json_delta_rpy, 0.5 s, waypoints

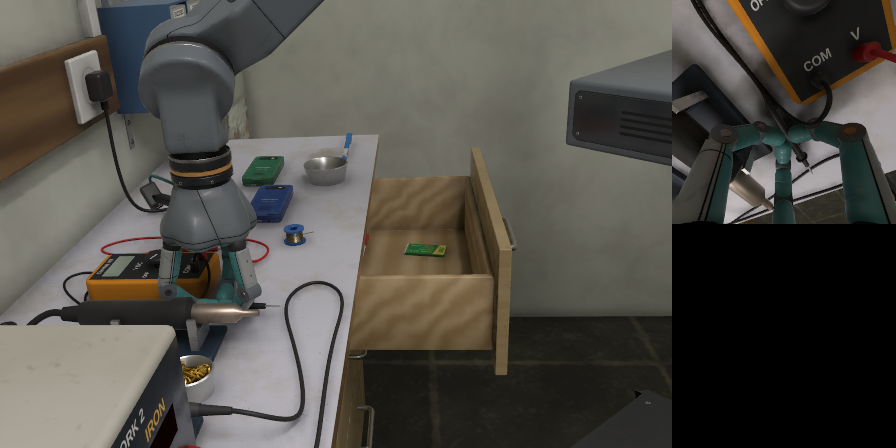R 306 619 193, 1 2 -100, -31 -95 -2, 3, tips 0 -7 132, 12 7 132, -6 3 132. Camera -267 898 552, 73 -56 -39, -63 -77 -7

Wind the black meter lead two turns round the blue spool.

{"arm": {"position": {"x": -7.4, "y": -1.9, "z": 43.0}, "rotation": {"roll": 6.6, "pitch": -2.6, "yaw": 0.9}, "grip": 0.00, "thumb": {"thumb_x": 0.0, "thumb_y": 6.2, "thumb_z": -4.3}, "index": {"index_x": -10.1, "index_y": -6.0, "index_z": -6.3}, "middle": {"middle_x": 9.1, "middle_y": -3.9, "middle_z": -6.3}}}
